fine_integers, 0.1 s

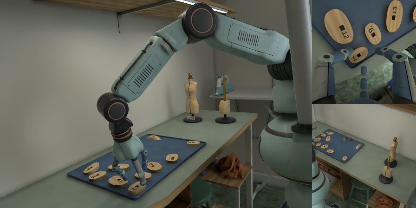R 368 414 53, 1 -29 -96, -85 -50 15, 62, tips 0 -39 147, 34 19 147, -34 19 147. Base. Camera -129 950 419, 58 -79 -19, -81 -58 -9
36803,41404,5341,25108,-14046,2195,6167,0,-3906,14655,3355,1901,14682,-3387,1912,14692,0,0,0

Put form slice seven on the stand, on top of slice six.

36867,40526,3660,25017,-14203,2179,6148,0,-3904,14660,3393,1892,14636,-3393,1887,14638,2,-2,1
